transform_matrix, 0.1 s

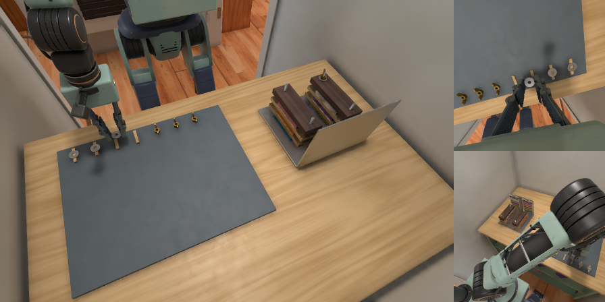R 395 -252 68, 1 0 -100, -3 -100 0, 24. Base. Camera 862 -169 605, -47 26 -84, 41 91 5
matrix: 0.999 -0.034 0.005 0.395 -0.034 -0.999 -0.003 -0.252 0.005 0.003 -1.000 0.068; gripper: 0.024
base: 0.000 0.000 0.000

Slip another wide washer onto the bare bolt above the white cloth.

matrix: 0.999 -0.033 0.001 0.407 -0.033 -0.999 -0.001 -0.211 0.001 0.001 -1.000 0.088; gripper: 0.014
